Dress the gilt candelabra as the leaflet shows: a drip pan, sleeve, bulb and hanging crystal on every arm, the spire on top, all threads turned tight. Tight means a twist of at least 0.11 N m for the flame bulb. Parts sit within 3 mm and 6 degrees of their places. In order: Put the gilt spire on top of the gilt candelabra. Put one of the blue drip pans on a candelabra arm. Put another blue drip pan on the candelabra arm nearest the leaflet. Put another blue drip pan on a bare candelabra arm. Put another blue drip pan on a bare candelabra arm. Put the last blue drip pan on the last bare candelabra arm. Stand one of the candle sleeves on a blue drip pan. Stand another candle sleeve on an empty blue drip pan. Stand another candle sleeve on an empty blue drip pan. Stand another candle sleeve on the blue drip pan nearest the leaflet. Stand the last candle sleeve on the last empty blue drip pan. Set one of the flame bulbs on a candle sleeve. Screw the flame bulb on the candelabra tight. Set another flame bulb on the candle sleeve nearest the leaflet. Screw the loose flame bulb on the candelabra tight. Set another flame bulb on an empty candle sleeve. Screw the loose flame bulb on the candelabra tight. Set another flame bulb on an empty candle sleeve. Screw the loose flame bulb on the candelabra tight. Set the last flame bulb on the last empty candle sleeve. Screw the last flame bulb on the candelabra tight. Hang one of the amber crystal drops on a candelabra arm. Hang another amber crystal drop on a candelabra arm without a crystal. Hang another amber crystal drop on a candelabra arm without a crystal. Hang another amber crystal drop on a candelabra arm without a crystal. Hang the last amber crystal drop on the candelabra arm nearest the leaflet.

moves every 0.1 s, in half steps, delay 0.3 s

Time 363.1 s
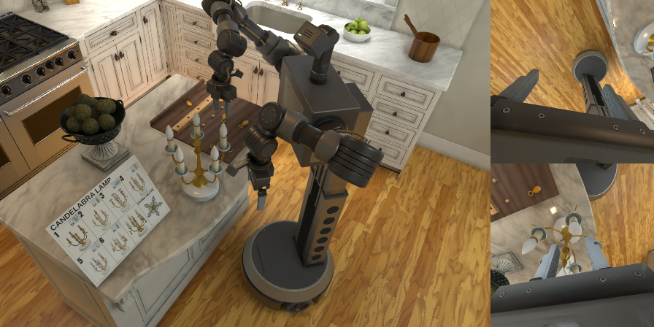C547 R480729541502600499575497434046e481650605 L515729432500600500477500597110e568656400

R444506576499524496500e505510563
R445528578499524496500e491528562
R447542579499524497500e485536562
R451554580499524497500e484542564
R457562580501524496500
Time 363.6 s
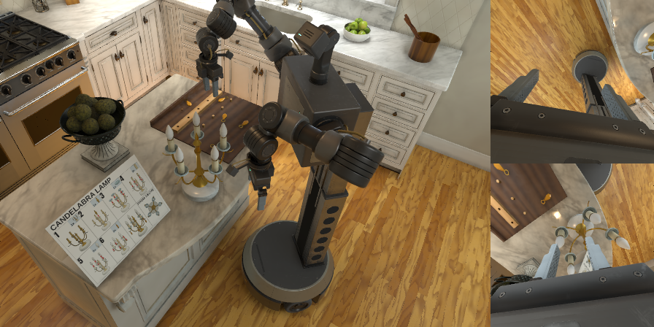C547 R467726559506600496560494420046e485649622 L515729432500600500477500597110e568656400

R464568580501524496500
R467572577499524497500
R469578576499524497500
R474580576501524496500
R478580575501524496500e498552548
